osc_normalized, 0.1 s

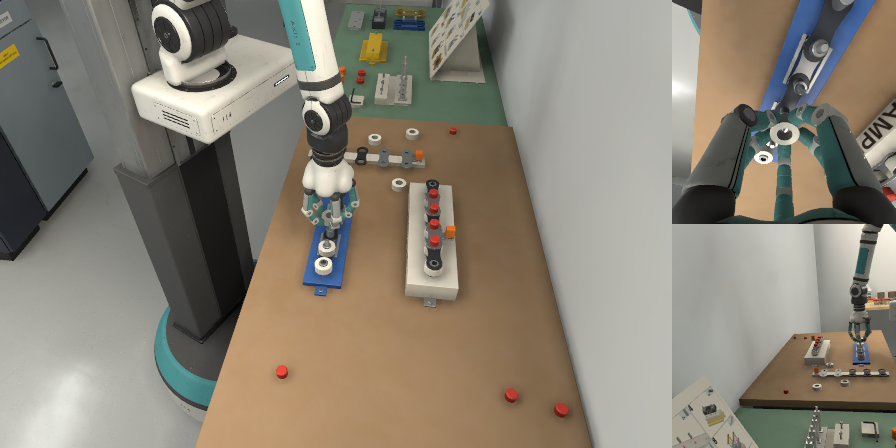R 387 -17 928, 0 1 -100, 99 -10 0, 30, tips 0 -20 147, 20 -6 146, 14 20 147, -14 20 147, -22 -6 147. Base. Camera 805 -649 1620, -39 61 -69, 85 53 0

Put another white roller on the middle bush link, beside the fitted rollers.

[0.000, 0.000, 0.000, 0.000, 0.000, 0.000, 0.80, 0.000, 0.000, 0.000, 0.000, 0.000, 0.000, 0.000, 0.000, 0.000, 0.000, 0.000, 0.000, 0.000, 0.000, 0.000, 0.000, 0.000, 0.000]
